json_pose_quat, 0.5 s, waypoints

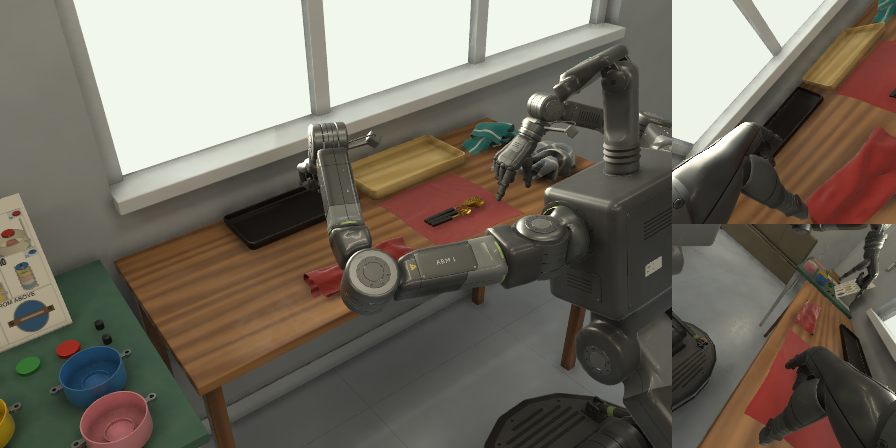R 415 -100 76, 0 1 -100, 1 100 1, 64, tips 15 -8 124, 15 99 126, 6 43 74, -10 40 66, -21 39 60. L 521 400 198, 0 0 -100, -96 29 0, 63, tips 15 6 125, 15 -99 126, 6 -44 74, -10 -40 66, -21 -39 60. Base. Camera -529 1038 937, 71 -44 -55, -56 -82 -6
{"right": {"position": [0.415, -0.100, 0.076], "rotation": [0.001, -0.004, -1.000, -0.003], "gripper": 0.064, "thumb": [0.015, -0.008, 0.124], "index": [0.015, 0.099, 0.126], "middle": [0.006, 0.043, 0.074], "ring": [-0.010, 0.040, 0.066], "little": [-0.021, 0.039, 0.060]}, "left": {"position": [0.521, 0.400, 0.198], "rotation": [0.002, -0.594, 0.804, -0.001], "gripper": 0.063, "thumb": [0.015, 0.006, 0.125], "index": [0.015, -0.099, 0.126], "middle": [0.006, -0.044, 0.074], "ring": [-0.010, -0.040, 0.066], "little": [-0.021, -0.039, 0.060]}, "base": [0.000, 0.000, 0.000]}

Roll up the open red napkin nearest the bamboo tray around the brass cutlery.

{"right": {"position": [0.414, -0.100, 0.068], "gripper": 0.055, "thumb": [0.016, 0.001, 0.124], "index": [0.015, 0.094, 0.125], "middle": [0.006, 0.044, 0.074], "ring": [-0.011, 0.040, 0.066]}, "left": {"position": [0.494, 0.332, 0.173], "rotation": [0.001, -0.455, 0.890, -0.005], "gripper": 0.055, "thumb": [0.015, 0.000, 0.124], "index": [0.015, -0.095, 0.125], "middle": [0.006, -0.044, 0.075], "ring": [-0.010, -0.041, 0.066]}}
